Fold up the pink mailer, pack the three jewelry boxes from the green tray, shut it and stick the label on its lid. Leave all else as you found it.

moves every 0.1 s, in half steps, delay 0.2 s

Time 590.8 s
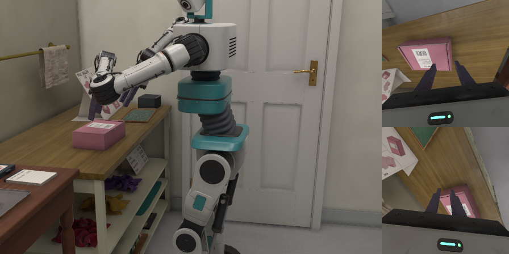C515 R418603744451587511555540427030e489513793 L398602676470592526477520405060e430558588

L504492468
L501498489
hold
hold
hold
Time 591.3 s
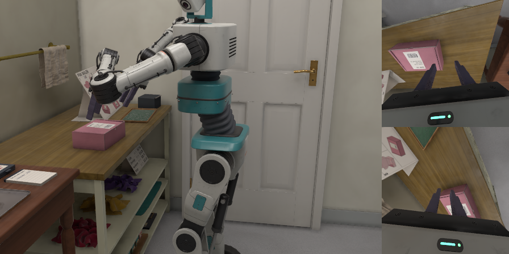C515 R418603744451587511555540427030e489513793 L399600666467592521478514404060e432555580

hold
hold
hold
hold
hold
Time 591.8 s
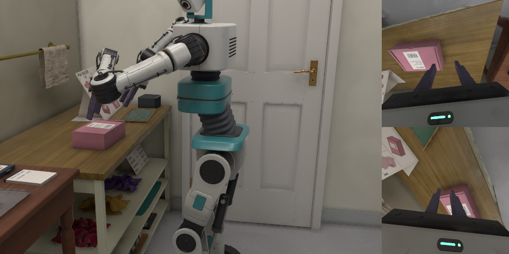C515 R418603744451587511555540427030e489513793 L399600666467592521478514404060e432555580

hold
hold
hold
hold
hold
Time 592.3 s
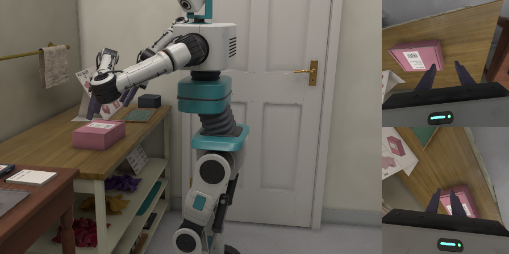C515 R418603744451587511555540427030e489513793 L399600666467592521478514404060e432555580

done
